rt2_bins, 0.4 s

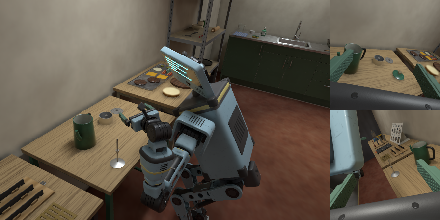R 342 -108 1187, 24 97 -11, 95 -26 -18, 110. L 305 424 1184, 84 -53 -12, -51 -84 16, 110. Base. Camera -143 1167 1699, 33 -80 -50, -90 -43 9

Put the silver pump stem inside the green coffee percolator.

0 128 128 128 128 128 128 0 128 128 128 128 128 128 0 131 183 151
